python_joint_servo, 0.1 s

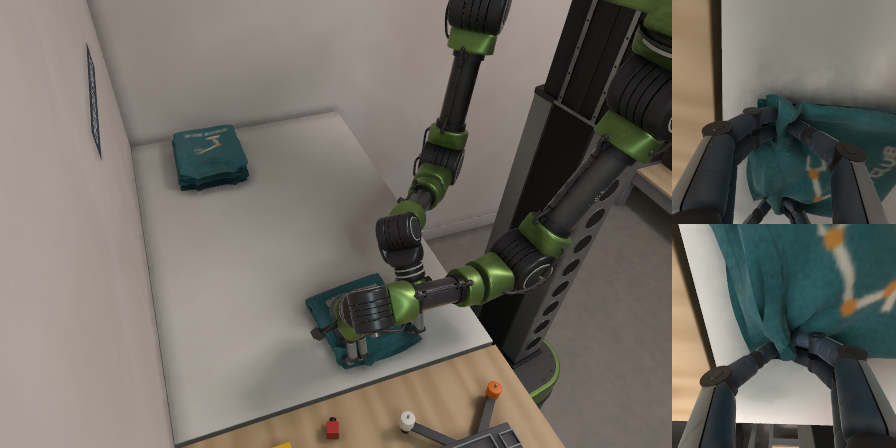R joints -35 10 95 31 -79 129, 447 109 822, 1 1 -100, -5 -100 -1, 11, tips 0 -14 143, 12 14 144, -12 14 145. L joints -5 22 78 40 -96 98, 595 103 821, 0 0 -100, -5 -100 0, 8, tips 0 12 142, 12 -13 144, -12 -14 145. Torso joints 612. Base. Camera 951 625 1791, -38 -62 -69, -86 50 2
right.servo_j([-0.619, 0.178, 1.660, 0.543, -1.380, 2.256])
right.gripper.move(0.011)
right.move_thumb(0.000, -0.014, 0.143)
right.move_index(0.012, 0.014, 0.144)
right.move_middle(-0.012, 0.014, 0.145)
left.servo_j([-0.092, 0.386, 1.365, 0.703, -1.684, 1.718])
left.gripper.move(0.008)
left.move_thumb(0.000, 0.012, 0.142)
left.move_index(0.012, -0.013, 0.144)
left.move_middle(-0.012, -0.014, 0.145)
torso.move(0.612)
base.move(0.000, 0.000, 0.000)

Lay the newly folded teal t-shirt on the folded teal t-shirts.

right.servo_j([-0.615, 0.173, 1.661, 0.544, -1.383, 2.254])
right.gripper.move(0.000)
right.move_thumb(0.000, 0.003, 0.135)
right.move_index(0.012, 0.002, 0.140)
right.move_middle(-0.012, 0.001, 0.140)
left.servo_j([-0.096, 0.388, 1.355, 0.703, -1.677, 1.717])
left.gripper.move(0.000)
left.move_thumb(0.000, -0.002, 0.136)
left.move_index(0.012, -0.002, 0.140)
left.move_middle(-0.012, -0.001, 0.140)
